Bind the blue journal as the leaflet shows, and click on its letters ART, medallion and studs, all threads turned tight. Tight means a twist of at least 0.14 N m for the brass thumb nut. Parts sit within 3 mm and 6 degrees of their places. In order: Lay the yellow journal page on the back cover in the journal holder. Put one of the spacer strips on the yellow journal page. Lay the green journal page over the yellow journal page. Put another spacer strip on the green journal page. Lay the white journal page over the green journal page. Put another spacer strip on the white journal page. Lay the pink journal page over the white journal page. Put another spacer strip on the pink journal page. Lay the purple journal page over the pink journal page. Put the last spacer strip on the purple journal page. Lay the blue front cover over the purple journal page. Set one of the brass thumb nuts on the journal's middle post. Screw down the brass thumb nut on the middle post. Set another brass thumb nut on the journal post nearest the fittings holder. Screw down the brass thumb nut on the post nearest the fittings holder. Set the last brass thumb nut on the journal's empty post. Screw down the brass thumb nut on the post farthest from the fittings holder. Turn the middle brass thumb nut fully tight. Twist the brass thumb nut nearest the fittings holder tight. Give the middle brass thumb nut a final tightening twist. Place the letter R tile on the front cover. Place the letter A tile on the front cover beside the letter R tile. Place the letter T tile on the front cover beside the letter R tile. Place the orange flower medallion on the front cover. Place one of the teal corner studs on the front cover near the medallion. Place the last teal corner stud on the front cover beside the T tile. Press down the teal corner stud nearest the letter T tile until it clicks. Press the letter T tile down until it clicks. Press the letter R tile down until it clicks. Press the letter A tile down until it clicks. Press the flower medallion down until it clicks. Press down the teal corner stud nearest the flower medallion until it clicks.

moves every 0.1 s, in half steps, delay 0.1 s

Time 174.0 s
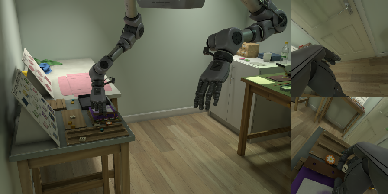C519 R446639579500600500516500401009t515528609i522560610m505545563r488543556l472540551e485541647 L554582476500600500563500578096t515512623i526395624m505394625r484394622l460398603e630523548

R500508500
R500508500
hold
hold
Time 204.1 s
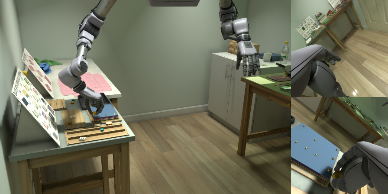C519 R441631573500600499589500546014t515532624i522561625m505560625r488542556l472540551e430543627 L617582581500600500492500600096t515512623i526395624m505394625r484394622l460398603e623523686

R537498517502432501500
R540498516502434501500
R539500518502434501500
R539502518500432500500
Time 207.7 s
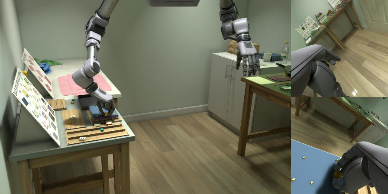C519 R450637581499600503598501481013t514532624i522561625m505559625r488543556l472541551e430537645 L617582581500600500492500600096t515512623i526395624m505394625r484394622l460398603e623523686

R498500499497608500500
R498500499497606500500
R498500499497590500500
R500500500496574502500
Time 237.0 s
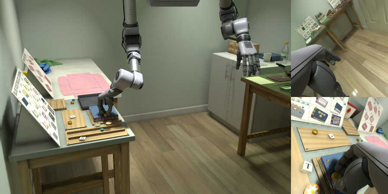C519 R450635580495600502409495542017t514531624i522563624m505562625r488543556l472540551e485554645 L617582581500600500492500600096t515512623i526395624m505394625r484394622l460398603e623523686

R501498506500386507500m500503500r500499503l500499502
R501502506499386502500t501498500m500503500r500499505l500499504
R502506504498402499500r500499505l501498505
R500508503498426499500i500501501r500499505l500499505
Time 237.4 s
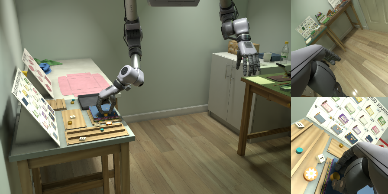C519 R451635581492600497411491456022t515528624i522565624m505565625r488542560l473538555e480545662 L617582581500600500492500600096t515512623i526395624m505394625r484394622l460398603e623523686

R500506503498460499500r500499505l500499504
R500502503498488499500r500499504
hold
hold
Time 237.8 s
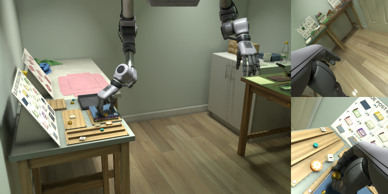C519 R451636581493600495420491441023t515528624i522566625m505566625r489540566l473537559e476543664 L617582581500600500492500600096t515512623i526395624m505394625r484394622l460398603e623523686

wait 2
R500500497
R499498494t500501501i500498500m500499501
Rt500504501i500495500m500496501
Ri499495500m500495500
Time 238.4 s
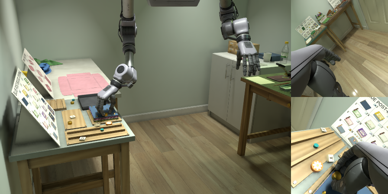C519 R451636581493600495420491441022t515528624i522565625m505565626r489540566l473537559e476543664 L617582581500600500492500600096t515512623i526395624m505394625r484394622l460398603e623523686

Rt500506500i499494500m500494500
Rt500502500i499494500m500499500
Rt500504499i500499499m500498499
Rt503525490i499490495m500489494r500500499l500500499
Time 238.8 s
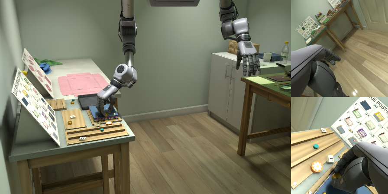C519 R451636581493600495420491441015t515531625i522559626m505562626r489540566l473537559e476543664 L617582581500600500492500600096t515512623i526395624m505394625r484394622l460398603e623523686

Rt506543478i498480491m500479489r500500497l500500497
hold
Rt505535481r500500497l500500498
Rt505534480i499483492r500500497l500500498
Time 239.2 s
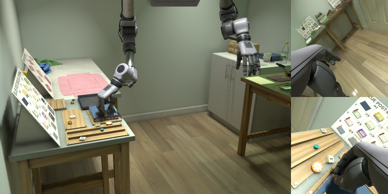C519 R451635581493600495420491441003t516539623i521555624m505560625r489540563l473537556e476543664 L617582581500600500492500600096t515512623i526395624m505394625r484394622l460398603e623523686

Rt505535479m500480489l500500498
Ri499483491r500500497l500500498
R499506502t505536478i499482491l500501498
R499510502t506537477m500479488r500501498
R499514502
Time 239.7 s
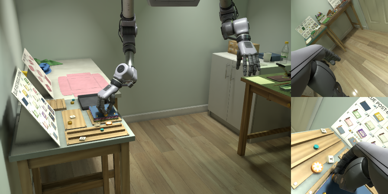C519 R451635581493600494420491441003t516540623i521555624m505560625r488541559l473538553e476543664 L617582581500600500492500600096t515512623i526395624m505394625r484394622l460398603e623523686

R499516502t506538475i498481490m500478487r500501499l500501499
R499518502
R499518502500510500500t506540474i498480490m500477487r500501499l500501499
R498518503500520500500t507541473i498480489
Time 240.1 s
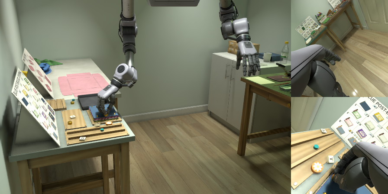C519 R451636580492600494418490443003t515540622i521555624m505560625r488542557l472539552e477544664 L617582581500600500492500600096t515512623i526395624m505394625r484394622l460398603e623523686

R498518503501524498500
R498518503501526498500t508542471i498479489m500476486
R498518503503528500500
R497518505503528500500t510543469i498479488r500500499
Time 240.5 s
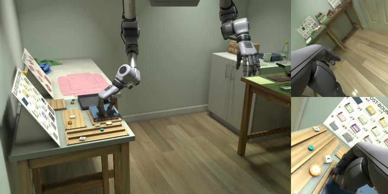C519 R451636580491600496409490459002t512540622i521553624m505560625r488542557l472540552e481546660 L617582581500600500492500600096t515512623i526395624m505394625r484394622l460398603e623523686

R497518508501526498500t510544469m500475485l500501499
R497518508501526498500
R499518509501526498500t512544468i498480488m500474485
R497518510501528498500
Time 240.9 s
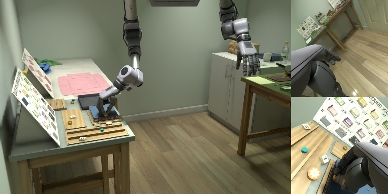C519 R451636579491600497403490477001t510541622i521552623m505561624r488542556l472540551e484548657 L617582581500600500492500600096t515512623i526395624m505394625r484394622l460398603e623523686

R497518510501528498500
R497518510501526498500
R499518512501526498500
R499518512501528498500
